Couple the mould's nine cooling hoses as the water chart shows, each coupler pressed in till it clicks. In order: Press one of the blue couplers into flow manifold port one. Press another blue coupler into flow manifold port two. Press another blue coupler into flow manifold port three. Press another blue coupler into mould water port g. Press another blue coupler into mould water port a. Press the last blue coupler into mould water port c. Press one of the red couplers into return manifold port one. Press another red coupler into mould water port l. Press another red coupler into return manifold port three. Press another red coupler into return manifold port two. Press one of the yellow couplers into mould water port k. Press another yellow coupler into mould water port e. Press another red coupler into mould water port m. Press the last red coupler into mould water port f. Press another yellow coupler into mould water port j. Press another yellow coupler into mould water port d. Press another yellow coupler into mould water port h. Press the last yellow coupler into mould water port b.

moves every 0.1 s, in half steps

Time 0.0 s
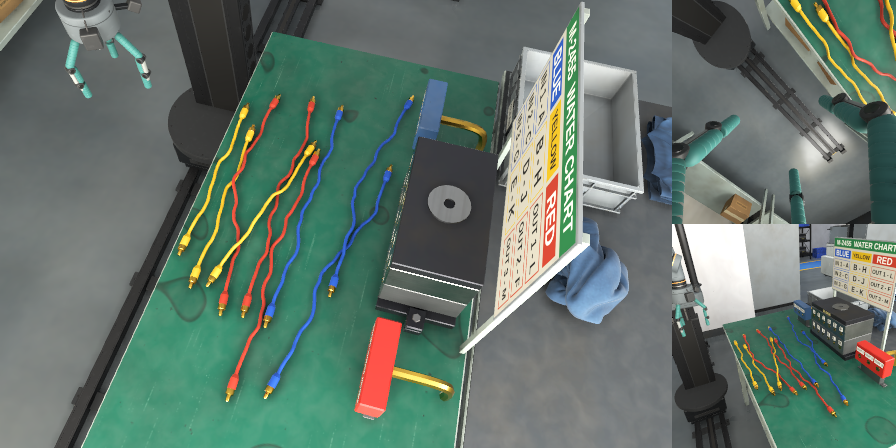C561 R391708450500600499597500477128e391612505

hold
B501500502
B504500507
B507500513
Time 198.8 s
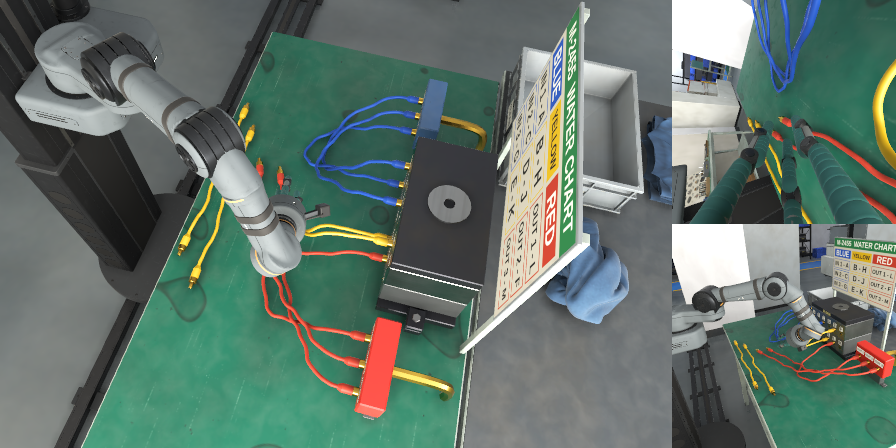C561 R486748408498557582587541474033e462660372

R481530519497474499500
R487520513499482498500
R493512507500490500500
hold
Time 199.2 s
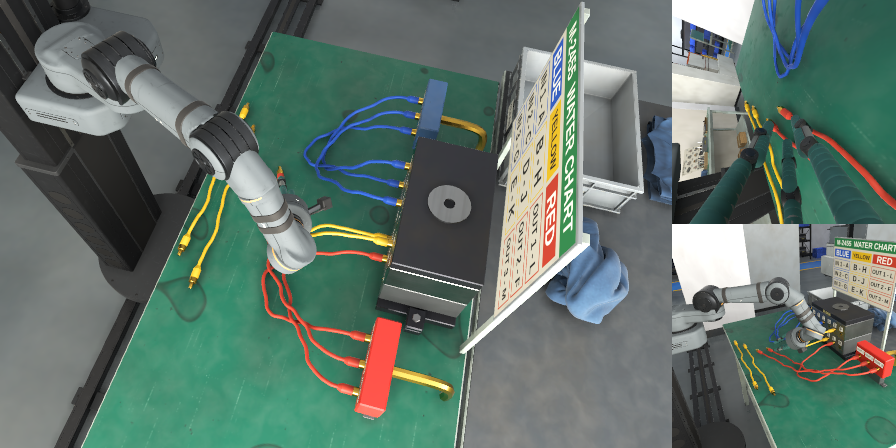C561 R482753410486557581590541487033e465665375

hold
R500500500
hold
R498502504
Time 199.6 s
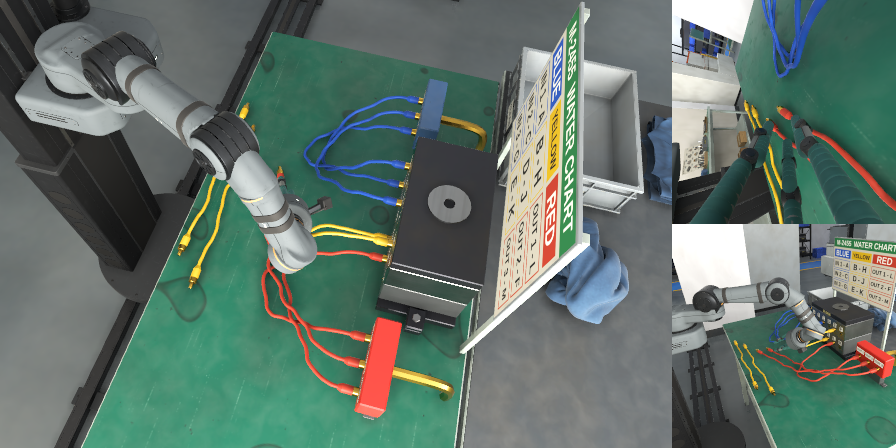C561 R482753411486557581590541487033e465665375

R497504511
R496506524500502500500
R494510539
R492516547
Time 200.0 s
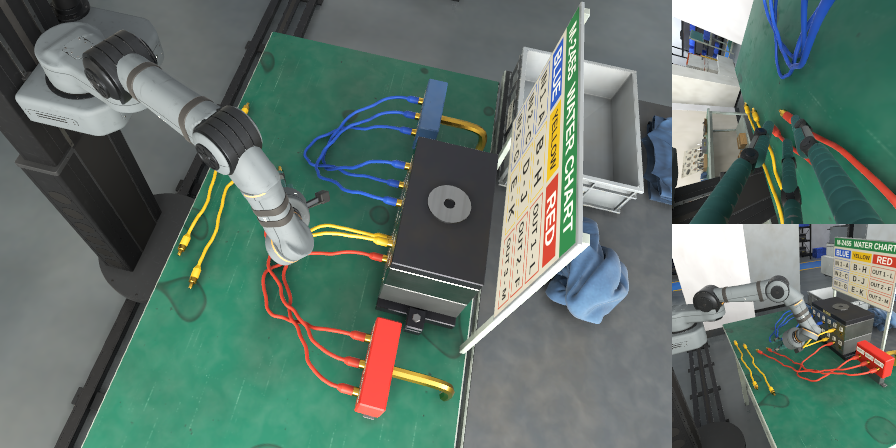C561 R481755417487557581590541486033e466663377

R491522550
R492524543
R494526532
R496526519
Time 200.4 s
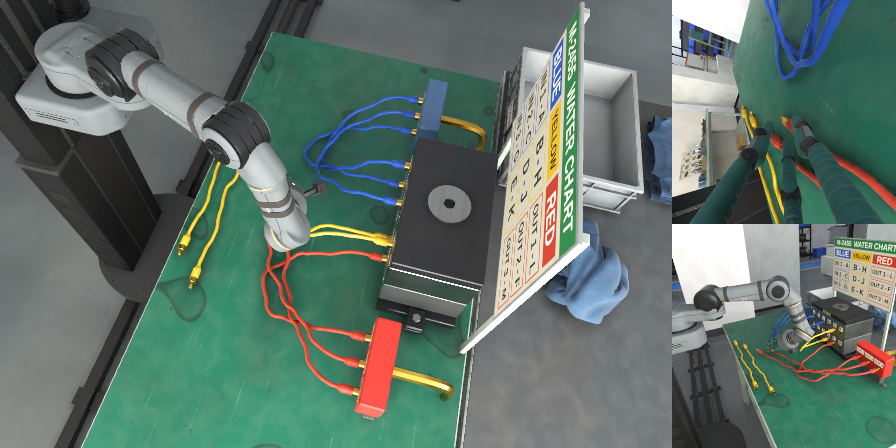C561 R480760425487557581590541486033e469665381

R498524508
R501518502
R500512500
R500510500
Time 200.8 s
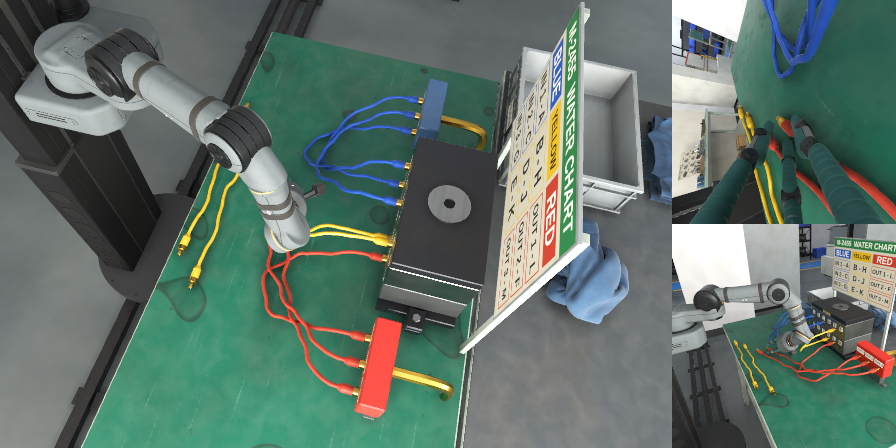C561 R480763426487557581590541486033e470668381

R500510500497502499490
R501510502498502501490
R501510502498502501490
R504508502498500501490
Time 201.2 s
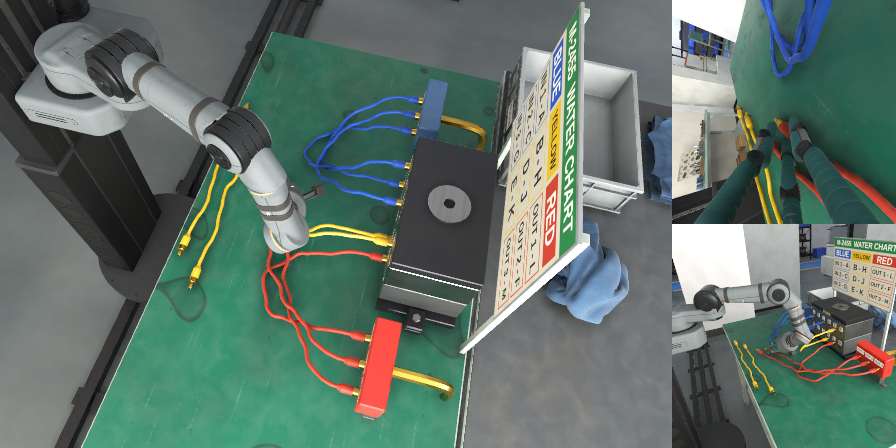C561 R480763426487557581590541486023e470668381

R501506502498500501490
R501506502500500500490
R501504502500500500490
hold
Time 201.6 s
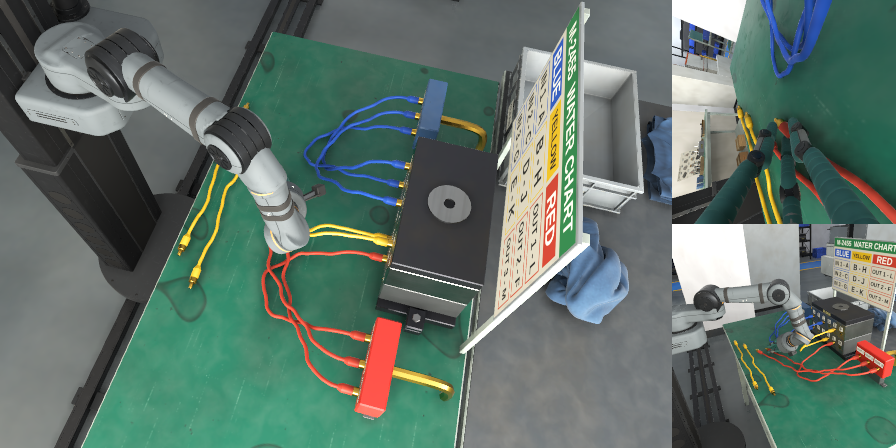C561 R480763426487557581590541486021e470668381

hold
hold
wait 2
R501496502
R500486500
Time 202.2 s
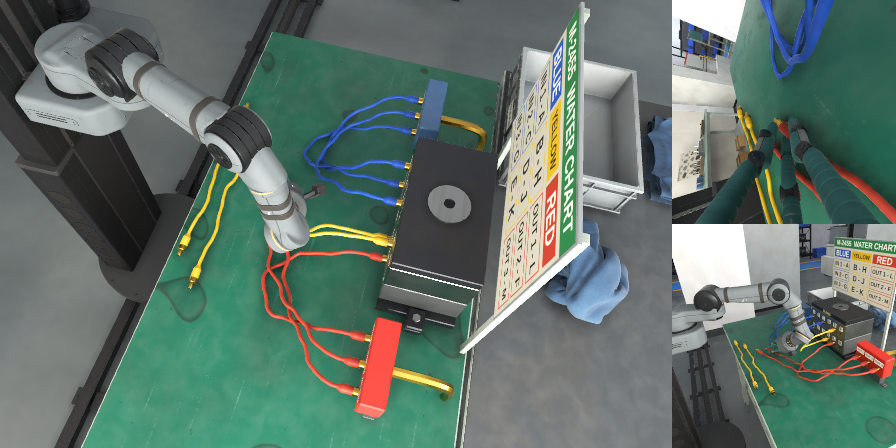C561 R480763426487557581590541486021e470668381

R500464493500504500500
R498448482500510500500
R497442464500518500500
R496446448503526501500
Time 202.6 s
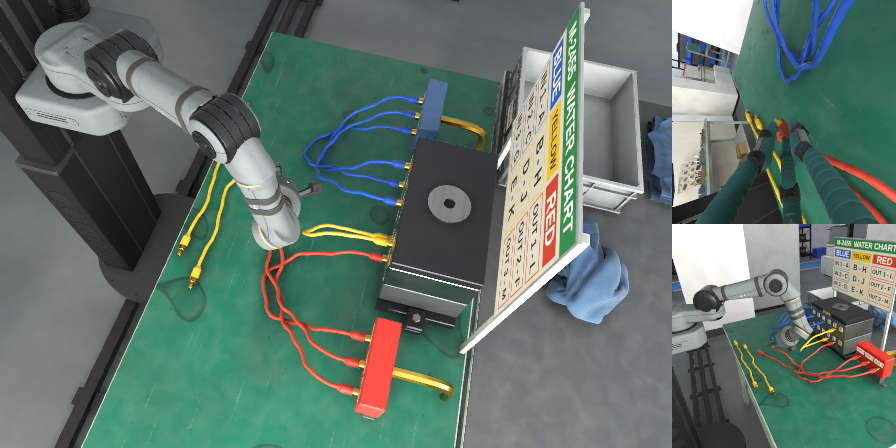C561 R479752421495558581588541476021e466657378

R496462437503532501500
R495478428502534499500
R495490425500536500500
R495494425500538500500
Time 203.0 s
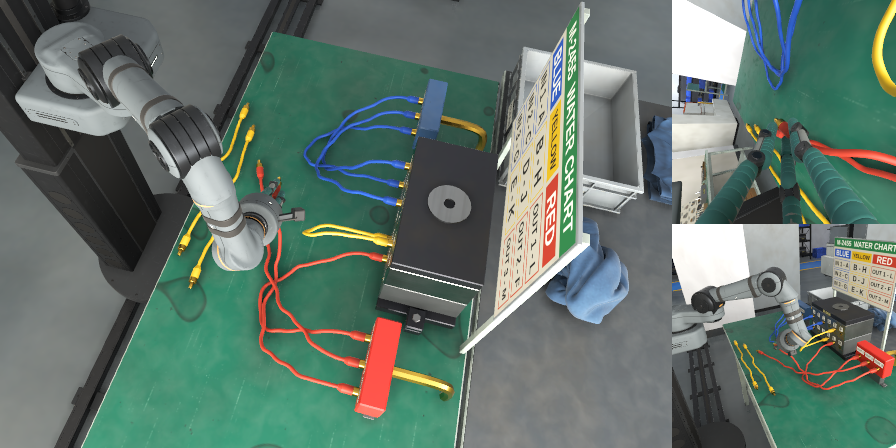C561 R479748405517558580579541454021e453652366

R495496425500540500500
R494496423500538500500
R494498423500538500500
R496498422500538500500
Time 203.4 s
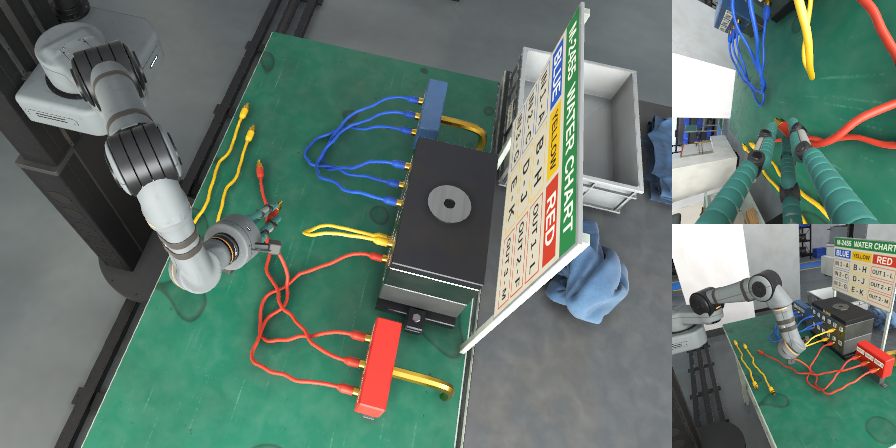C561 R478747389539557572562541434021e440651357

R496496422500538500500
R498492426500540500500
R504482434500538500500
R511466446500536500500
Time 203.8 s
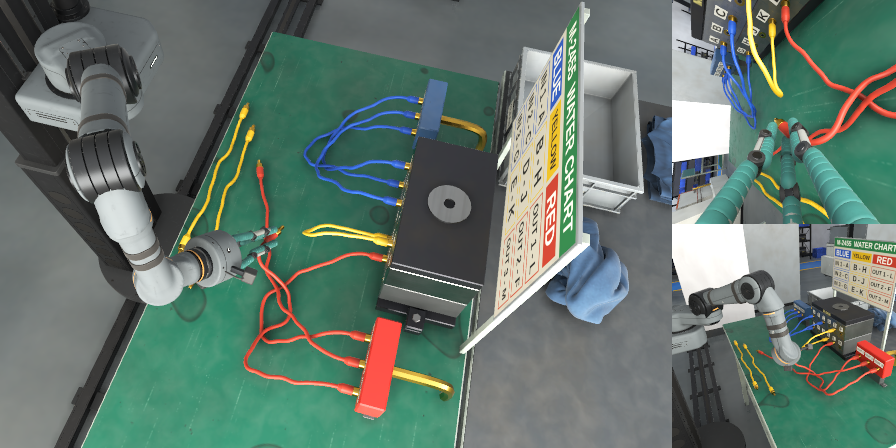C561 R478744374558557558541541419021e429648352

R523444462500534500500
R535424473500534500500
R542416483500532500500
R545418488500532500500
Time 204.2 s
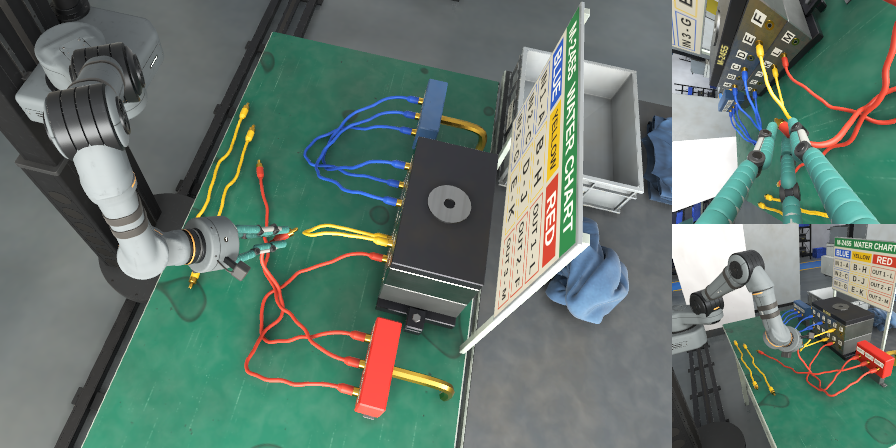C561 R486728368570558541519541411021e426634359

R549436488502534499500
R552458489501536497500
R554480488501536497500
R555492487500538500500
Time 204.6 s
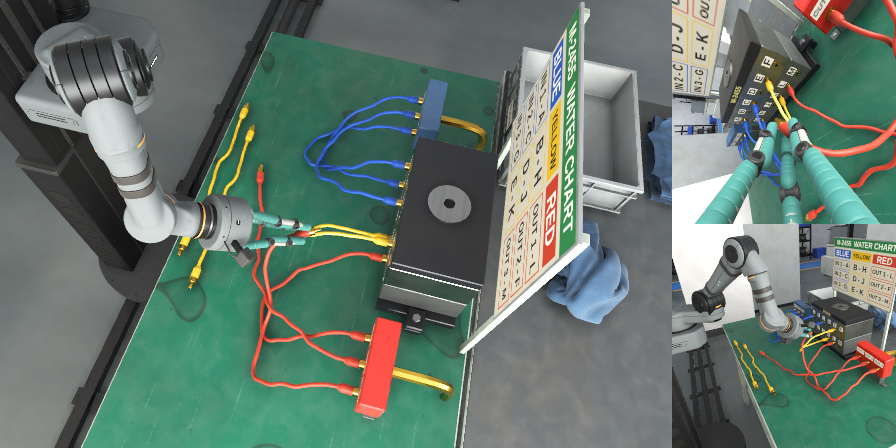C561 R497720366579557521495541409021e429624370

R555498487500538500500e537494552
R554500488500538500500
R553504490500538500500
R552508489498538501500
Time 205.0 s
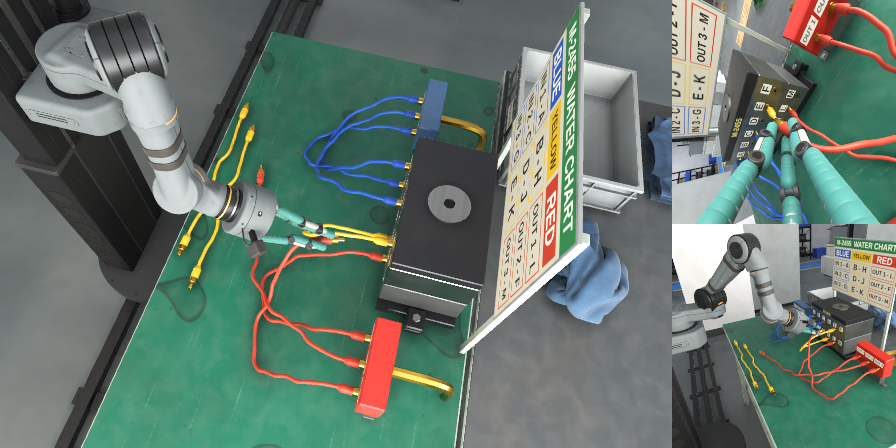C561 R509720363582557498469541414021e438623381

R549520488498536501500
R544534491500530500500
R536550494500520500500
R526562493498512501500
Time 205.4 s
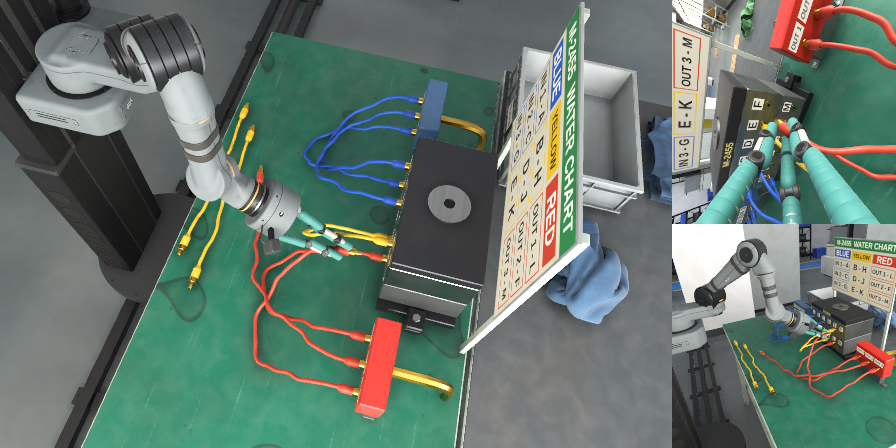C561 R517729361580557483454541422021e448628387

R519568493498506501500
R516570495
R519566497
R522560498
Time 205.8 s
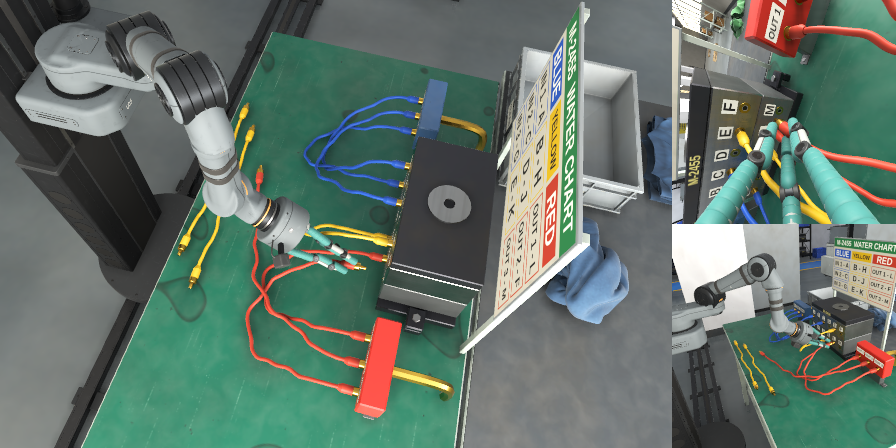C561 R521743360580557481452541422021e455642384

R526548496
R527536495
R523522495
R514512496
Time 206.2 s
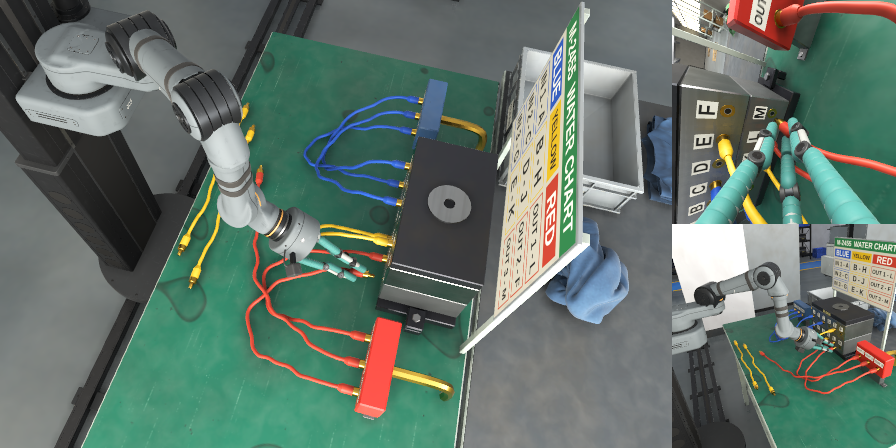C561 R527750359580557481452541422021e459650383

R506506499
hold
hold
hold
R503498498500502500500
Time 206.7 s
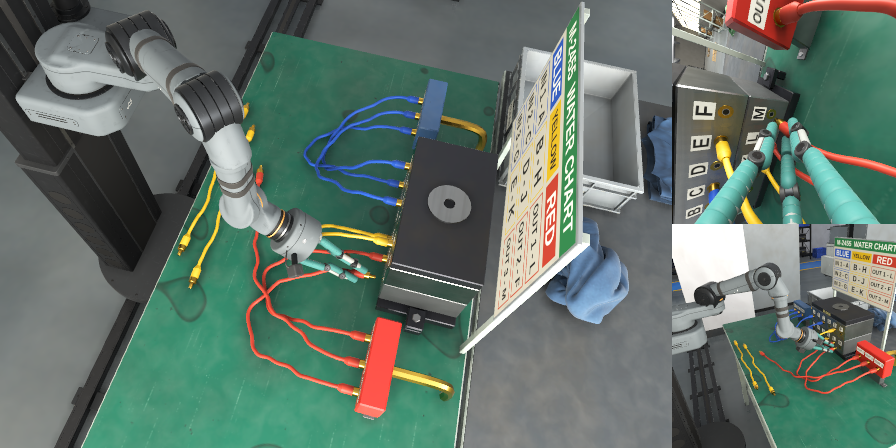C561 R527751359580558481452541422021e460651383

R510498496
R515500498500502500500
R517500497500504500500
R514500496
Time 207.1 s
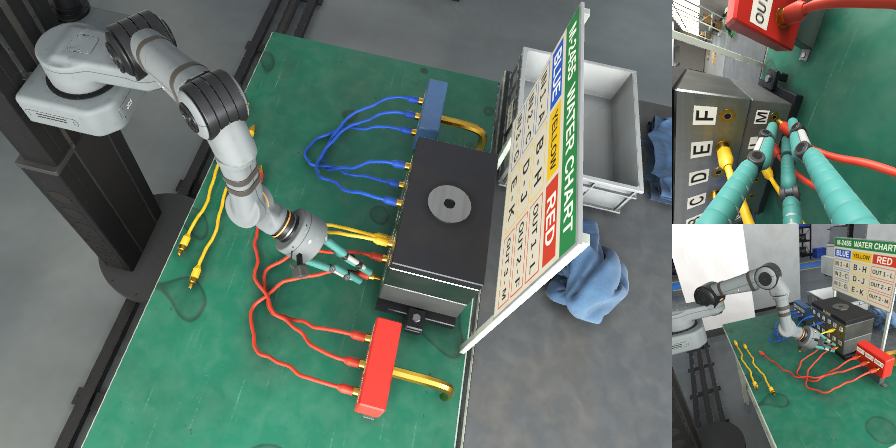C561 R530750358579558480450541423021e462651385

R512498497
R512498497
R512498497
R511498498
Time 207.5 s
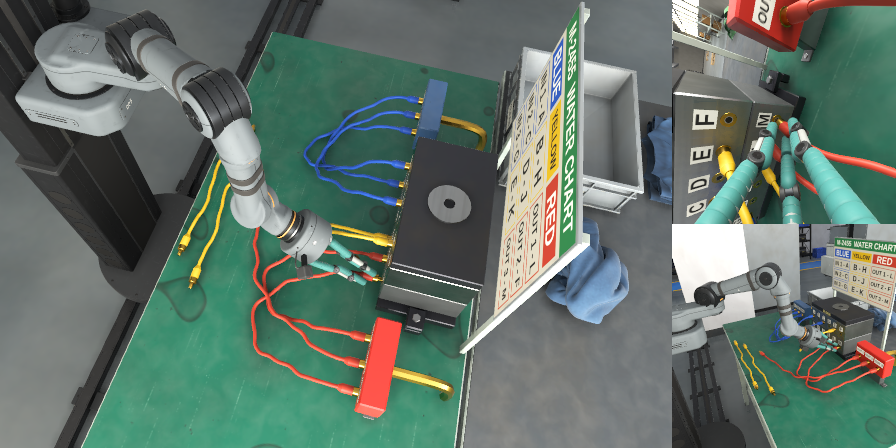C561 R532750357579558479450541424021e463651386

R509498499
hold
hold
R512498497499498498500
R518498496
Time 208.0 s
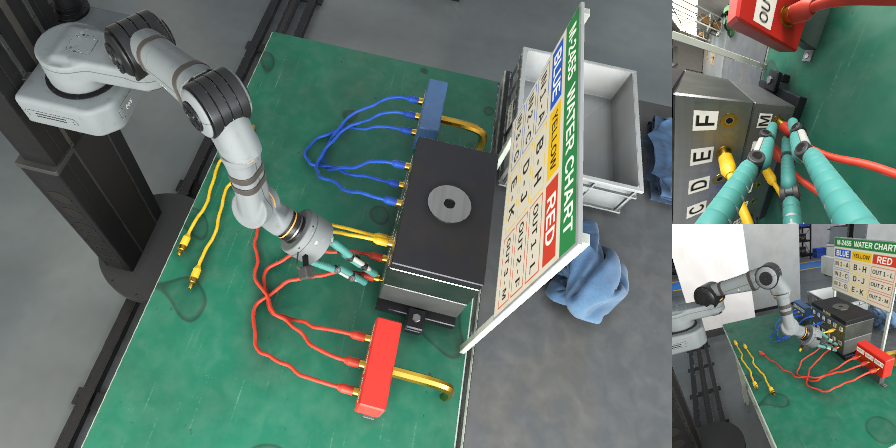C561 R533750357579558480450541423021e463651386

R524498497499496498500
R526496496
R528496496
R531496497
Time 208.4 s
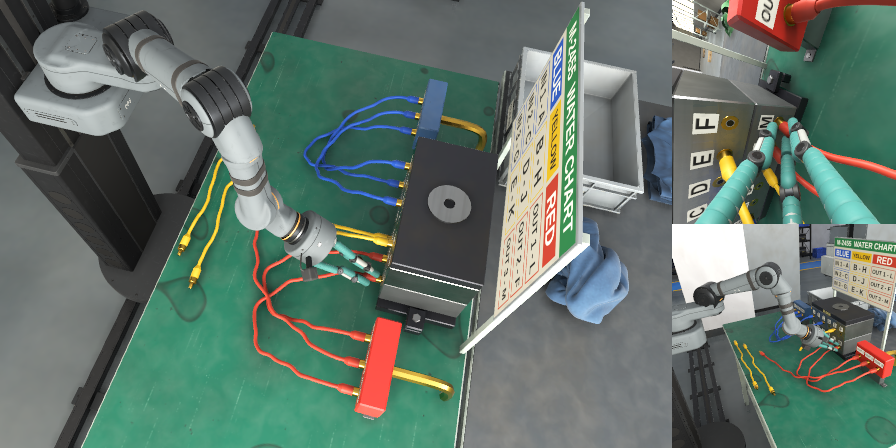C561 R534750357578560481450541423021e464651386

R532496499
R526492500
R527490497
R524490497
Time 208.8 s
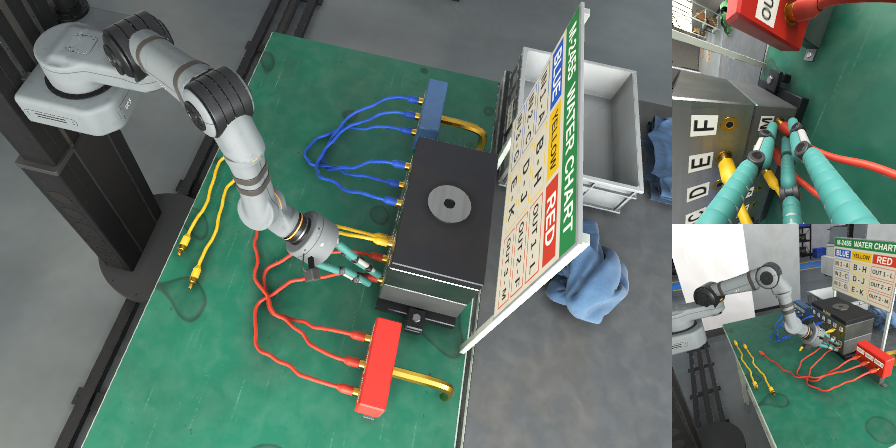C561 R535751357577560481450540424021e464651386

R518492498
R511494498
R503496501
R497496502
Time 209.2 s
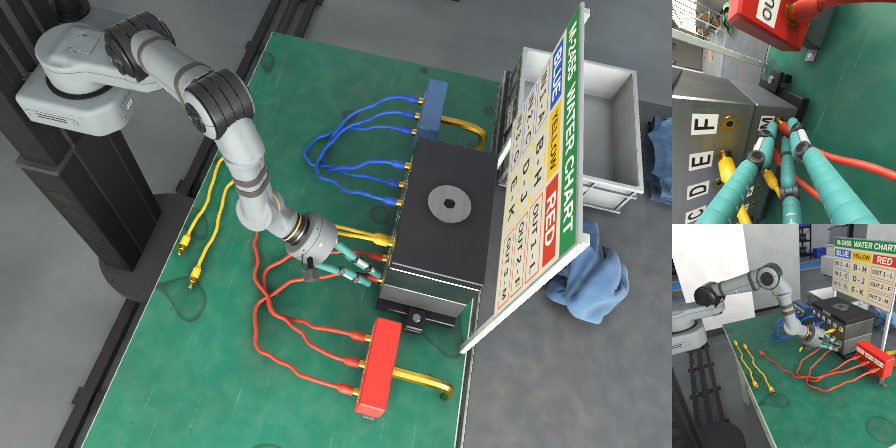C561 R535751357579558481451540423021e464652386

R495498503
hold
hold
R495498503502498499515
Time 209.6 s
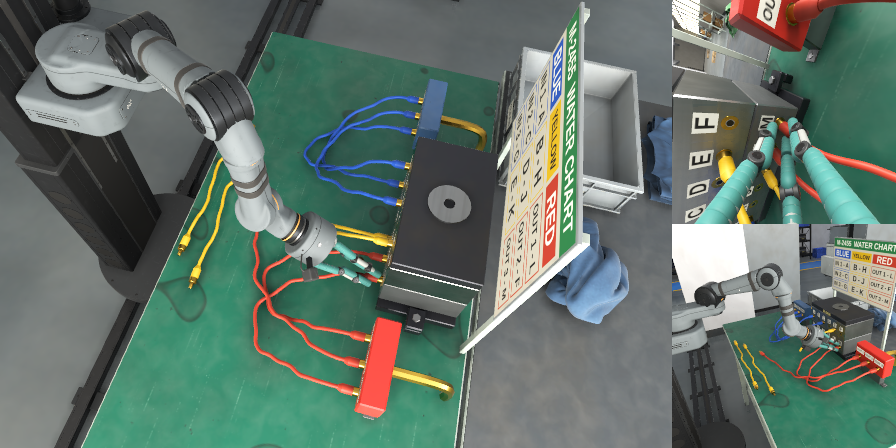C561 R535751357579558480451541423021e463652385

hold
hold
hold
hold
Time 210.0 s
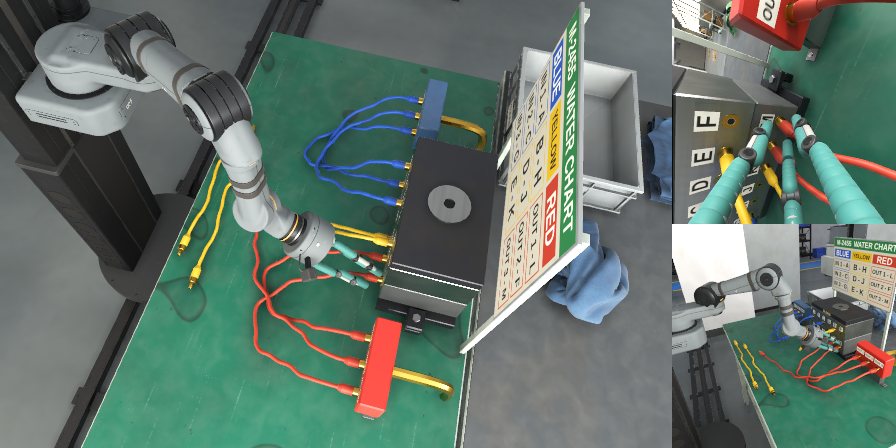C561 R534750357580557481452541422036e463652385

hold
R498496501
R494492501
R486484504
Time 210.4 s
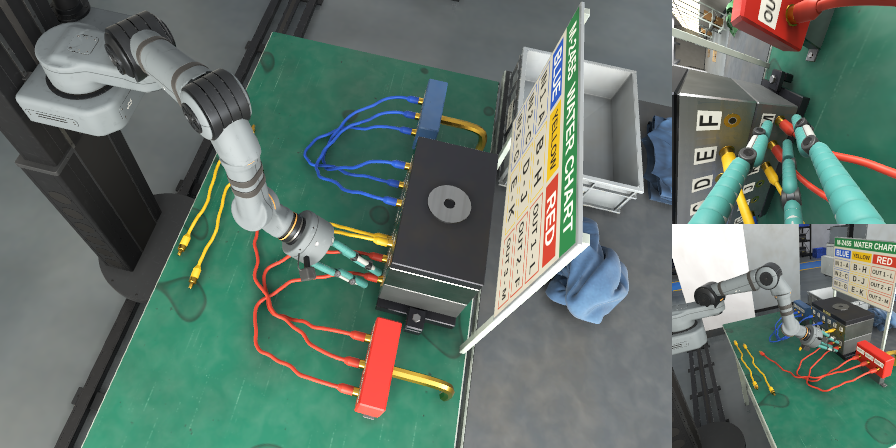C561 R533749357580557481452541423036e463651385

R474472507
R461460510500498500500
R451448512500496500500
R450434515500492500500
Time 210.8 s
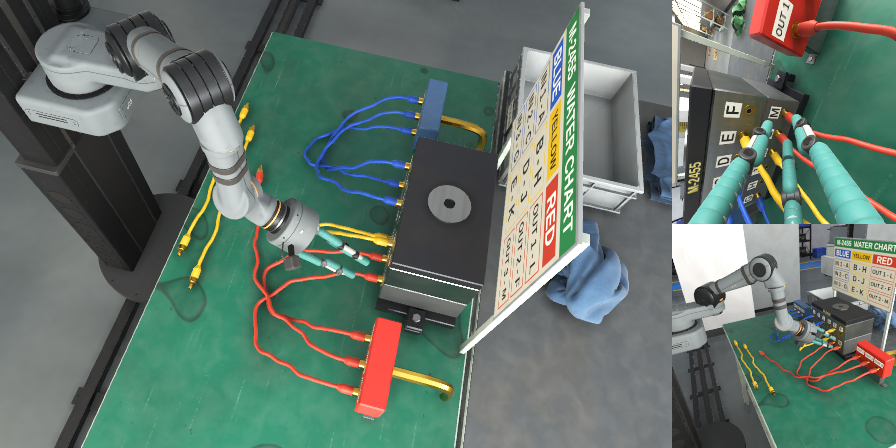C561 R524740360580557483454541421036e457642385

R455422519500486500500
R461420524502478499497
R465424527502472499500
R466442528502468499500
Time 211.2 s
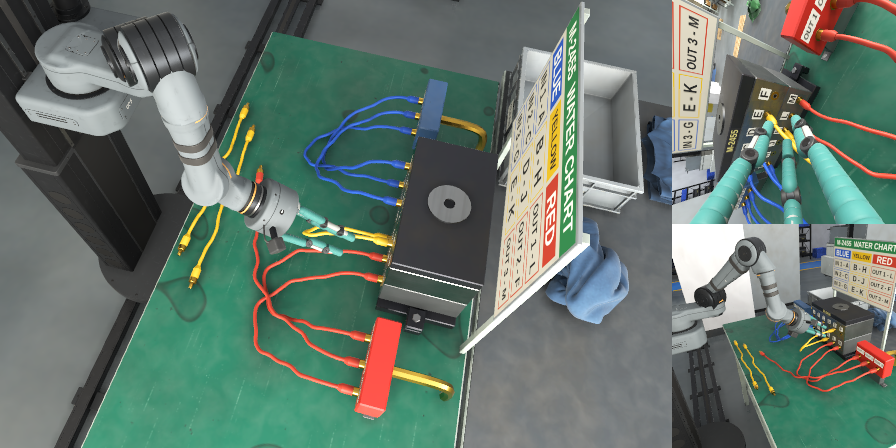C561 R516723365582557495467541415033e446627386

R464466532500464500500
R460484534500460500500
R460494537502460499500
R458500538502460499500
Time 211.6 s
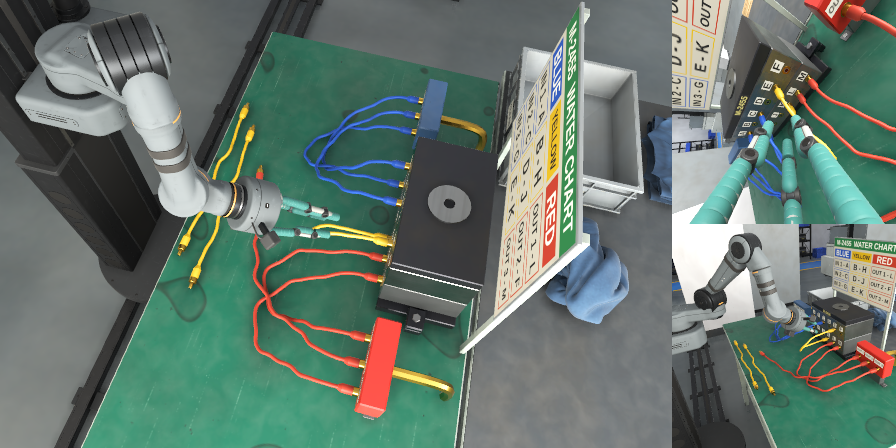C561 R507720373580557518491541409033e439623381

R458504538502460499500
R460508537501460502500
R460512537501460502500
R460522537500460500500
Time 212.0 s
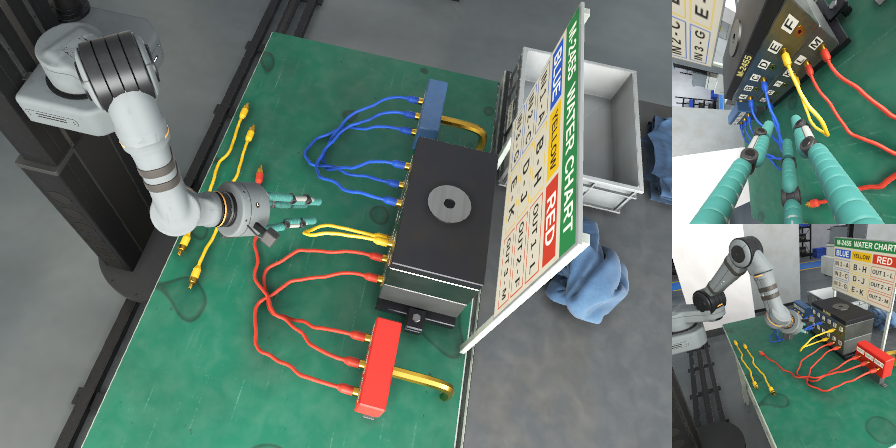C561 R498722381571558540518541410033e436625374

R457532537502462499500
R459538535502462499500
R460540537500462500500
R461540539498462501500
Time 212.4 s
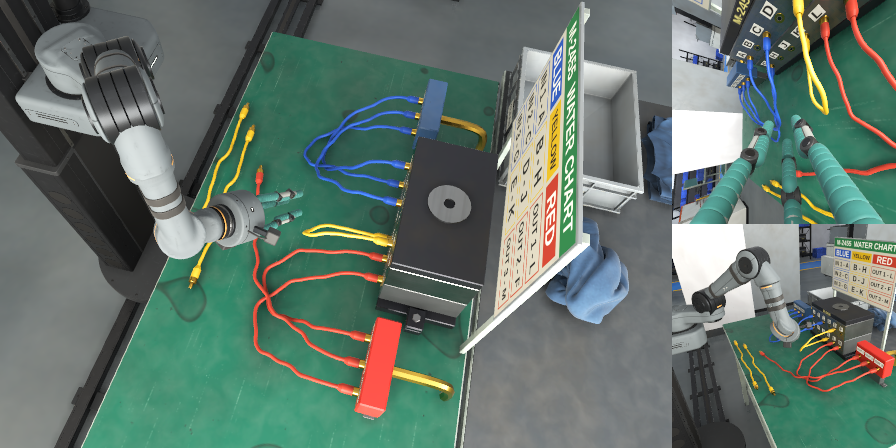C561 R489730389557557559543541419033e437633366

R461540539498462501500
R458540538500462500500
R460540537501462502500
R460542537501462502500
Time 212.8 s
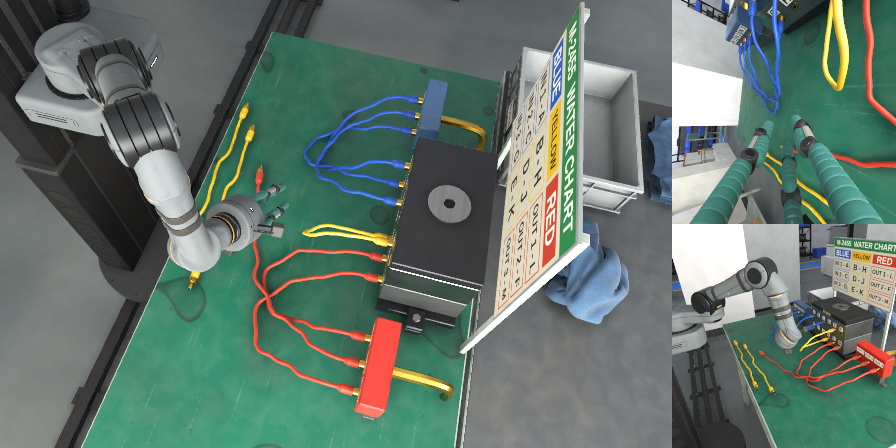C561 R480738397538557573564541435033e441641363

R460542537498462501500
R460540537498462501500
R461540539498462501500
R461538536498464501500
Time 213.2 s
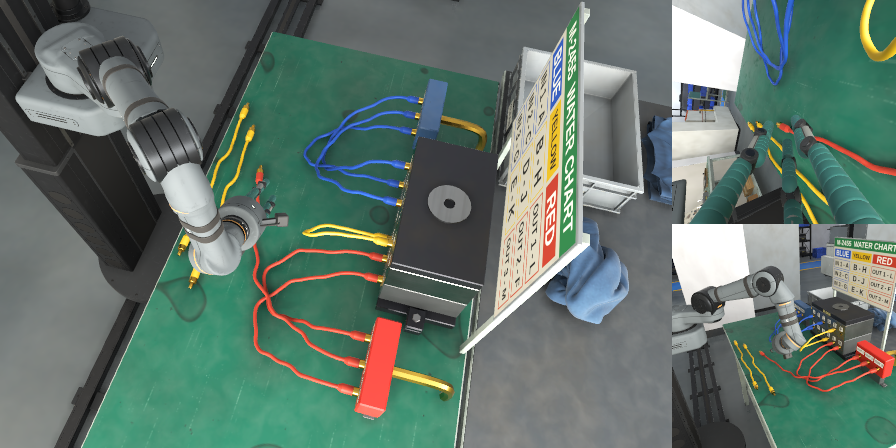C561 R471747405516557581579541455033e447650363

R464536532500468500500
R471528525500474500500
R479520520498482501500
R490510511498488501500
